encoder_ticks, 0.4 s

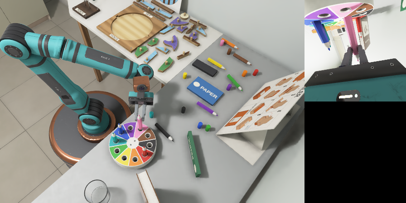R joints -20 -22 137 -82 87 115, 454 -89 139, 34 -93 -14, 94 34 -1, 19. Base. Camera 704 -513 1027, -22 50 -84, 92 39 -1
1815,1802,3606,1110,3037,3355,19,0,0,2048

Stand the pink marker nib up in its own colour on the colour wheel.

1814,1804,3612,1110,3037,3363,13,0,0,2048
